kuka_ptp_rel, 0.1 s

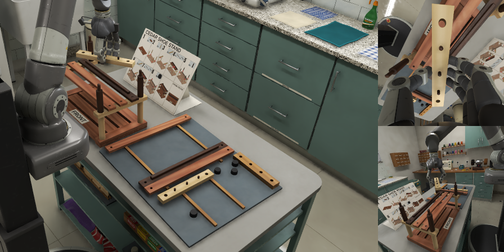R joints -28 24 14 100 -25 64 -6, 492 343 339, 4 2 -100, 84 54 4, 30, tips 0 -31 175, 30 22 177, 0 22 178, -30 22 178. Torso joints 873. Base. Camera -329 -988 1131, 57 57 -59, 74 -67 8

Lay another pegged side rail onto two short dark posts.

PTP_REL {A1 -1.22, A2 1.57, A3 0.82, A4 -2.61, A5 -1.36, A6 1.51, A7 -2.28}
GRIP(15.6)
